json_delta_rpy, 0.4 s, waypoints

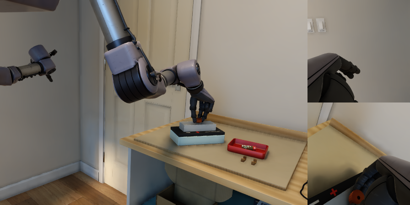R 478 -446 903, 0 1 -100, 91 -40 -1, 21, tips 15 29 124, 22 65 125, 5 65 125, -12 43 56, -28 40 51. L 517 408 1005, 61 15 -78, -8 -97 -24, 96, tips 15 12 123, 26 -105 124, 5 -106 125, -16 -106 122, -40 -102 103. Base. Camera -480 -624 1151, 91 36 -20, 37 -93 5

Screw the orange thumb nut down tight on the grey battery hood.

{"right": {"position": {"x": 1.5, "y": -3.4, "z": 0.4}, "rotation": {"roll": -0.8, "pitch": 0.2, "yaw": -56.3}, "grip": 0.07, "thumb": {"thumb_x": 1.1, "thumb_y": 18.8, "thumb_z": -5.9}, "index": {"index_x": -1.0, "index_y": -8.3, "index_z": -2.5}, "middle": {"middle_x": 0.0, "middle_y": -9.8, "middle_z": -4.0}, "ring": {"ring_x": 0.2, "ring_y": -0.7, "ring_z": -0.2}, "little": {"little_x": 0.4, "little_y": -0.8, "little_z": 0.6}}, "left": {"position": {"x": 0.3, "y": -0.8, "z": -0.2}, "rotation": {"roll": -0.1, "pitch": 0.0, "yaw": 0.0}}, "base": {"forward": -0.7, "left": 0.6, "turn_left": 0.0}}
